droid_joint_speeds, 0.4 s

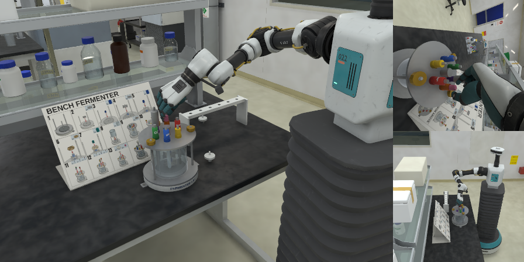R joints -19 78 127 31 -47 7, 446 -405 228, 32 -45 -84, 81 58 0, 11, tips 15 29 125, 15 65 126, 7 43 73, -10 40 66, -21 39 59. Torso joints 447. Base. Camera 674 632 710, -27 -84 -46, -95 32 -4

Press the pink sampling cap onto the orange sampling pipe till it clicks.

[0.17, -0.43, 0.07, -0.22, -0.30, -0.36, 0.89, 0.000, 0.000, 0.000, 0.000, 0.000, 0.000, 0.000, 0.000, 0.000, 0.000, 0.000, 0.000, 0.000, 0.000, 0.000, 0.001, 0.000, 0.000, 0.000]
